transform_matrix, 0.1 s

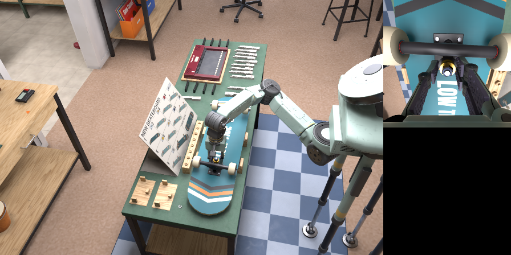R 684 96 115, 0 3 -100, 100 0 0, 32. Base. Camera 484 1035 1346, 21 -66 -72, -97 -24 -7
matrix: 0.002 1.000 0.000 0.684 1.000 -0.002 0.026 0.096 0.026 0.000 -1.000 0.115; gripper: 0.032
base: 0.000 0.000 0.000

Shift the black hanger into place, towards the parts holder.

matrix: 0.002 1.000 0.000 0.683 1.000 -0.002 -0.002 0.099 -0.002 0.000 -1.000 0.107; gripper: 0.000
